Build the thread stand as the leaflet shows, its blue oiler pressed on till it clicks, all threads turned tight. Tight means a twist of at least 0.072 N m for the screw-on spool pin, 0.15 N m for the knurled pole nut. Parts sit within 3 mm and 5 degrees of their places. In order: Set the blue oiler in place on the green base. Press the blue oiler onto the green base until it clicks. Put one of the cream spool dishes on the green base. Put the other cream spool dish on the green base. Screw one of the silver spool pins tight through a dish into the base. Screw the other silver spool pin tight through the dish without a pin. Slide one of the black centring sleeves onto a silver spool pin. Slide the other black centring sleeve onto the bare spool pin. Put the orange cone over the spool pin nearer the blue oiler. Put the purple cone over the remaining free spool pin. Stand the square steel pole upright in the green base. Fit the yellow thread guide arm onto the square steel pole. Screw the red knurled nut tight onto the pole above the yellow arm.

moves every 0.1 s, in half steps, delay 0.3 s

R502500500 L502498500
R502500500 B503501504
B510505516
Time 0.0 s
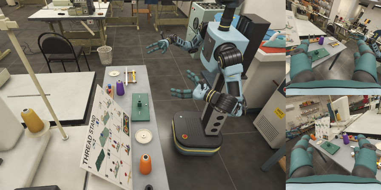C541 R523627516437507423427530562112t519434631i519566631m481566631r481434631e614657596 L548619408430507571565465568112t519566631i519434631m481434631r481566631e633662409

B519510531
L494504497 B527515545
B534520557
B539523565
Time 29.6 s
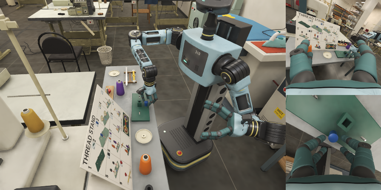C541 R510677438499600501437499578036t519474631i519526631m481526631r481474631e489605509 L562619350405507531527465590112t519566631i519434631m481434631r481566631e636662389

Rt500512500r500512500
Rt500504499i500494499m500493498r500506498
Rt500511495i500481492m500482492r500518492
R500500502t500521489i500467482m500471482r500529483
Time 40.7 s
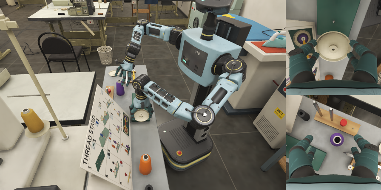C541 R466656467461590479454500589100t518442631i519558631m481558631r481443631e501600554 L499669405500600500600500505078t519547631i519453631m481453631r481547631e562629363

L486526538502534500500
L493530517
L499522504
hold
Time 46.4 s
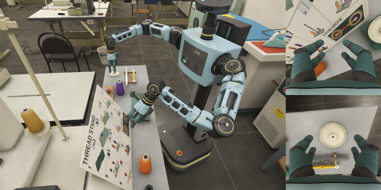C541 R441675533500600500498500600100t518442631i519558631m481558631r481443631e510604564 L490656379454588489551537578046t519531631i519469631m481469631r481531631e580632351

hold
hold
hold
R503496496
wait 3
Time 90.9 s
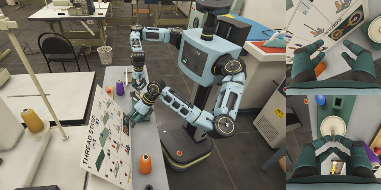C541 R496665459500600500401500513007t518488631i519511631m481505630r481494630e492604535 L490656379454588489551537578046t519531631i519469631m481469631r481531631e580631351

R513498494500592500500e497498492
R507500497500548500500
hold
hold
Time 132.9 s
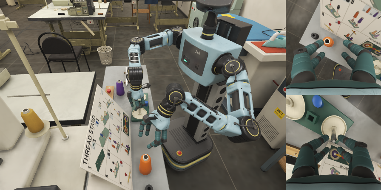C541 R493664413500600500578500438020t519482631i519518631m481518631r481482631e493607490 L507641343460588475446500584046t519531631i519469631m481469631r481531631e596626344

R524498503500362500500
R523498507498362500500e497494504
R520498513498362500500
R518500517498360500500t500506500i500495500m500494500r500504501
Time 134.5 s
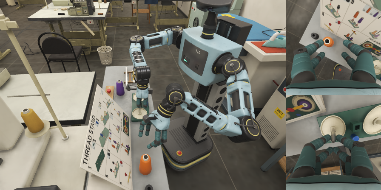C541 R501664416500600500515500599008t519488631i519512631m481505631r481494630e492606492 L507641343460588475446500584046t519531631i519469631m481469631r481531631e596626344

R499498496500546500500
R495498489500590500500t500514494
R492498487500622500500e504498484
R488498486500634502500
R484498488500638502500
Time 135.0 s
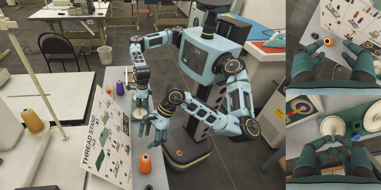C541 R500664415500600500538500593007t518488631i519512631m481505630r481494630e493607491 L507641343460588475446500584046t519531631i519469631m481469631r481531631e596626344

R481498491500640500500
R480498497500640500500
R480498501500638500500
R479498505500638500500e500500502
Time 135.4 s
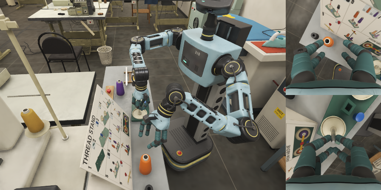C541 R497664412500600500597500525007t518489631i519512631m481505630r481494630e493607489 L507641343460588475446500584046t519531631i519469631m481469631r481531631e596627344

R480498509500638500500e499500508
R482500516500638500500e497502510
R483500518502638500500e497504510
R487498520502638500500e496506516
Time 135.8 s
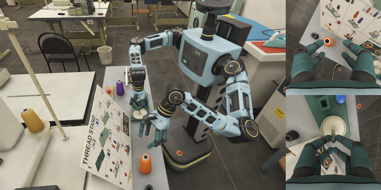C541 R494664412500600500588500453007t519489631i519512631m481505630r481494630e493607489 L506641343460588475446500584046t519531631i519469631m481469631r481531631e596626344

R491498523502638500500e495506518
R496498526500638500500e493504519
R501498524500638500500
R505498525500638500500
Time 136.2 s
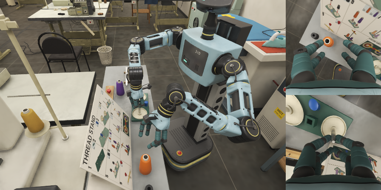C541 R492664415500600500524500403007t519489631i519512631m481505630r481494630e493608492 L507641343460588475446500584046t519531631i519469631m481469631r481531631e596626344

R509498523500638500500
R513500520500638500500e498510516
R518498519502640500500e498506512
R520498513502640500500e499504506
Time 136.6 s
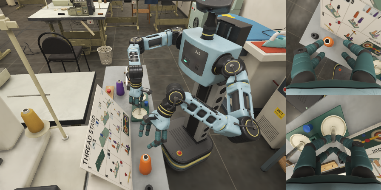C541 R493664419500600500436500423007t519489631i519512631m481505630r481494630e491610496 L507641343460588475446500584046t519531631i519469631m481469631r481531631e596626344

R521500509500638500500
R521500505500638500500
R522500501500638500500
R521498497500638498500e503508490
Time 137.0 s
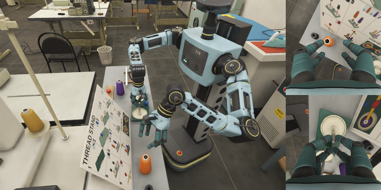C541 R496664421500600500400500497007t519489631i519512631m481505630r481494630e491611498 L507641343460588475446500584046t519531631i519469631m481469631r481531631e596626344

R517498492500632500500
R513500496500592500500
R506500499500548500500
Ri499480490
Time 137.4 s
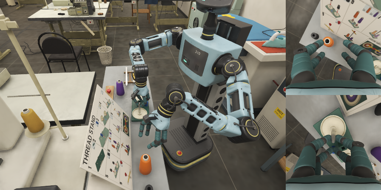C541 R499664420500600500429500571007t519488631i519512631m481505630r481494630e492613496 L507641343460588475446500584046t519531631i519469631m481469631r481531631e596627344

Ri499480490
Ri499480490
Rt500510496i499484493m500487493r500513494
Rt500504499i500495498m500496498r500504498
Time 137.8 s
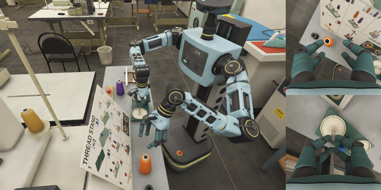C541 R500664419500600500439500579008t519488631i519512631m481505631r481493630e492614496 L507641343460588475446500584046t519531631i519469631m481469631r481531631e596627344

R501498504t500499500i500501500m500501500r500499500
Rt500497500i500503500m500503500r500497500
Rt500495500i500505500m500505500r500495500
Rt500494499i500508500m500511500r500491500
Ri500504500
Rt500499499
R499500504500492500500t500501500m500504500r500497500
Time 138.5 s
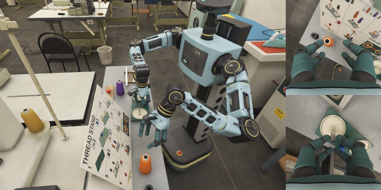C541 R500664420500600500438500579020t519482631i519518631m481512631r481487631e492614496 L507641343460588475446500584046t519531631i519469631m481469631r481531631e596627344

R495500507500454500500
R490500513500410500500
R484498512500378500500
R480498511498364500500e495484509
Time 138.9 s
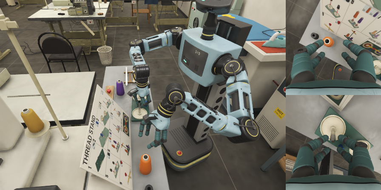C541 R499665420500600500427500569021t519482631i519519631m481518631r481483631e492614496 L507641343460588475446500584046t519531631i519469631m481469631r481531631e596627344

R479498505498362500500
R480498501498362500500
R480500497500362500500
R481500493500362500500
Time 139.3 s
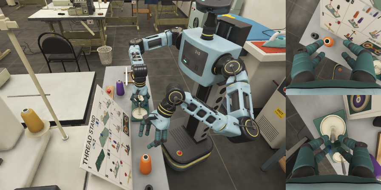C541 R496664421500600500400500495021t519482631i519519631m481518631r481483631e491611498 L507641343460588475446500584046t519531631i519469631m481469631r481531631e596627344

R483498490500360500500e502486484
R488498486498360500500
R492498483498362500500
R495500481498362500500
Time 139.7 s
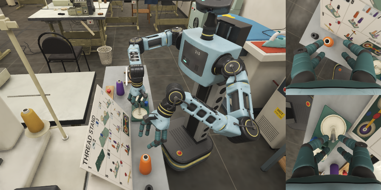C541 R493665420500600501430501429021t519482631i519519631m481518631r481483631e491610496 L507641343460588475446500584046t519531631i519469631m481469631r481531631e596627344

R499498480498362502500e507494479
R505498480498362502500e507492479
R510498483500362502500e507492481
R512500484500362500500e507492479
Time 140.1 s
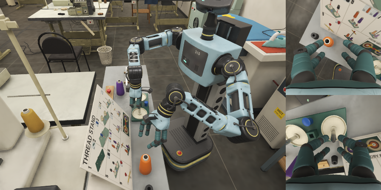C541 R491664416500600500516500401021t519482631i519519631m481518631r481483631e492609493 L506641343460588475446500584046t519531631i519469631m481469631r481531631e596627344

R516500488500362500500
R520498491500362500500
R521498495498362500500
R522498499498360500500e501494496
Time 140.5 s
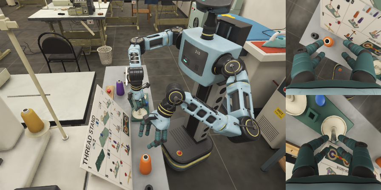C541 R493665413500600500578500438021t519482631i519519631m481518631r481483631e493607489 L507641343460588475446500584046t519531631i519469631m481469631r481531631e596626344

R524500503498360500500
R523498507500362500500
R520498513500362500500
R518498517500362500500t500505500i500495500m500495500r500504500e496496512
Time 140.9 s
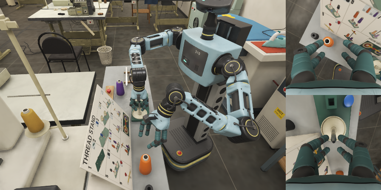C541 R497665412500600500598500518021t519482631i519519631m481518631r481483631e493607489 L507641343460588475446500584046t519531631i519469631m481469631r481531631e596627344

R513500520498362500500e494492515
R511500522498370500500t500505500i500495500
R508500515500408500500t500505500i500495500m500495500r500504500
Rt500500499i500495500m500495500r500504500
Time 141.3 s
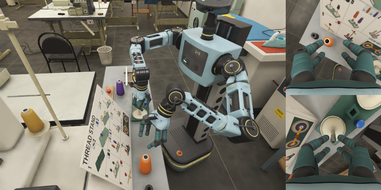C541 R500664414500600500553500585014t519485631i519516631m481515631r481485631e493606491 L507641343460588475446500584046t519531631i519469631m481469631r481531631e596626344

Rt500499500i500497500
Ri500500499m500495500r500504500
Ri500500499m500495500r500504500
R500498502498500500500m500495500r500504500
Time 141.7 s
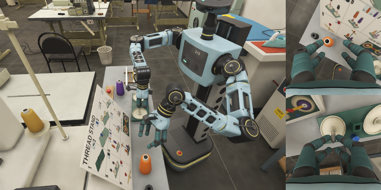C541 R501665416500600500515500599011t519486631i519513632m481510631r481489631e492606492 L507641343460588475446500584046t519531631i519469631m481469631r481531631e596627344

Rr500504500
Rt500501500i500499500m500499500r500501500
R502500502500500500500t500512495i500483492m500484491r500515492
R502500502500508500500t500522488i500468481m500470479r500529480
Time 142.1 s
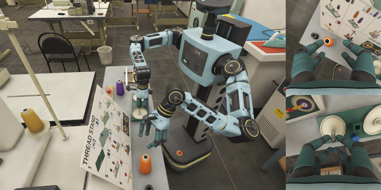C541 R501664416500600500515500599012t519485631i519514631m481506631r481492631e492606492 L507641343460588475446500584046t519531631i519469631m481469631r481531631e596627344

R499500496500546500500t500527483i500461471m500463468r500537470
R495498489500590500500t500526484i500462472m500464469r500536471
R492498487500620500500t500525485m500464470
R488498486500632500500e507500483
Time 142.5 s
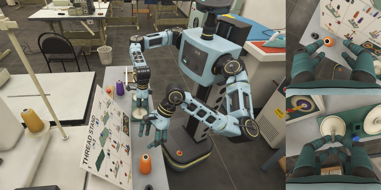C541 R500665415500600500523500597006t519489630i519511630m481504630r481494630e492606492 L506641343460588475446500584046t519531631i519469631m481469631r481531631e596627344

R486498488500636500500
R483498491500636500500
R480498495500636500500
R480498499502636502500e503502496
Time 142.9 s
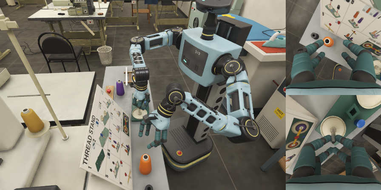C541 R498665413500600500584500555006t519489630i519511630m481504630r481494630e493607489 L507641343460588475446500584046t519531631i519469631m481469631r481531631e596626344

R479498505502636502500
R478498509500636500500
R482498514500636500500e496504512
R483498518500636500500e494498511
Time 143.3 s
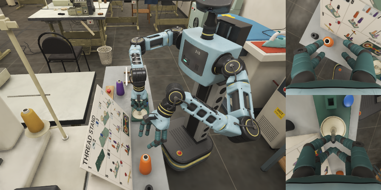C541 R495665412500600500594500466006t519489630i519511630m481504630r481494630e494607489 L507641343460588475446500584046t519531631i519469631m481469631r481531631e596626344

R487498520502636500500
R491498523502636500500
R495498523500636500500
R499498524500636500500
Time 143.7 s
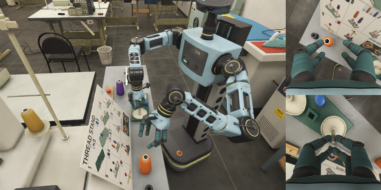C541 R492665414500600500547500412006t519489630i519511630m481504630r481494630e493608491 L507641343460588475446500584046t519531631i519469631m481469631r481531631e596627344

R503498525500636500500e495506521
R507498523502636500500e496502516
R511498522502636500500
R516498518500636500500
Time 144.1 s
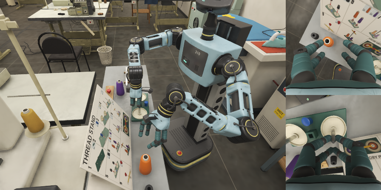C541 R492665418500600500467500406006t519489630i519511630m481504630r481494630e492610495 L507641343460588475446500584046t519531631i519469631m481469631r481531631e596627344

R518498515500638500500
R521498511500638500500
R521498507500636498500e502510500
R522498503500634498500e503508496
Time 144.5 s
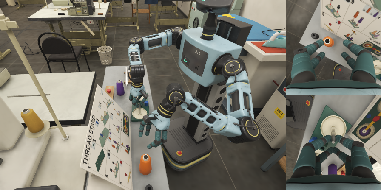C541 R495665421500600500405500470006t519489630i519511630m481504630r481494630e491611497 L507641343460588475446500584046t519531631i519469631m481469631r481531631e596627344

R518498501500624500500e503506494
R516498498500610500500e503506490
R512498498500592500500
R510498497500574500500
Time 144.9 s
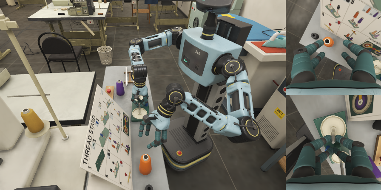C541 R498665420500600500411500547006t519489630i519511630m481504630r481494630e492613497 L507641343460588475446500584046t519531631i519469631m481469631r481531631e596626344

R508498499500548500500
hold
hold
R501498504t500524486i500462471
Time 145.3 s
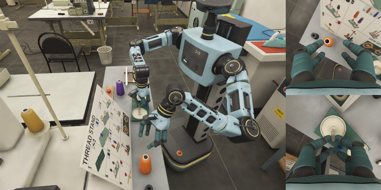C541 R500665419500600500436500577006t518489630i519511630m481504630r481494630e492614496 L507641343460588475446500584046t519531631i519469631m481469631r481531631e596626344

hold
R501498504500502500500
R504498503500512500500
R504498501500524500500
R504498501500532500500
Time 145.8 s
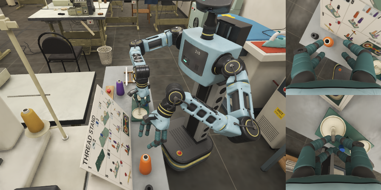C541 R500665419500600500439500579006t518489630i519511630m481504630r481494630e492614496 L507641343460588475446500584046t519531631i519469631m481469631r481531631e596626344

R506498499500536500500
R506498499500536500500
R504498499500534500500
R504498501500524500500
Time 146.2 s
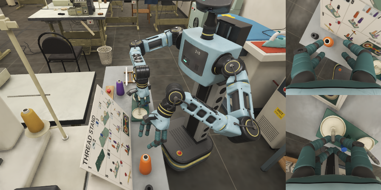C541 R500665419500600500453500588006t517489630i519511630m481504630r481494630e493615495 L507641343460588475446500584046t519531631i519469631m481469631r481531631e596626344

hold
hold
hold
Rt501519491i499469481m500471480r500528481
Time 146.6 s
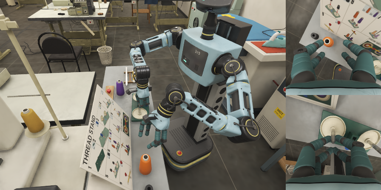C541 R500665418500600500468500595006t517489630i519511630m481504630r481494630e493615494 L506641343460588475446500584046t519531631i519469631m481469631r481531631e596626344

Rt501507498i500489495m500489495r500511495
Rt500499500i500501500m500501500r500499500
Rt500497500i500503500m500503500r500497500
Rt500495500i500505500m500505500r500495500
Rt501490500i500509500m500513500r500489500
Rm500513500r500489500
